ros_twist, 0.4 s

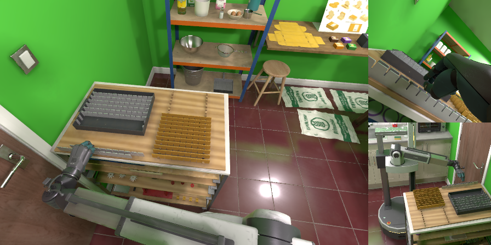R 323 671 958, 69 4 -72, 72 4 70, 0, tips 16 41 120, 23 57 122, 6 57 122, -9 31 77, -18 32 69. Base. Head 10 53. Camera 25 187 1669, 59 11 -80, 18 -98 0

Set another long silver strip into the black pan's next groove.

twist: {linear: {x: -0.001, y: 0.001, z: -0.005}, angular: {x: 0.00, y: 0.00, z: 0.00}}
gripper: {position: 0.007}
thumb: {thumb_x: 0.000, thumb_y: 0.000, thumb_z: 0.000}
index: {index_x: 0.000, index_y: 0.000, index_z: 0.000}
middle: {middle_x: 0.000, middle_y: 0.000, middle_z: 0.000}
ring: {ring_x: 0.000, ring_y: 0.000, ring_z: 0.000}
little: {little_x: 0.000, little_y: 0.000, little_z: 0.000}
cmd_vel: {linear: {x: 0.000, y: 0.000}, angular: {z: 0.000}}
head: {pan: 0.00, tilt: 0.00}
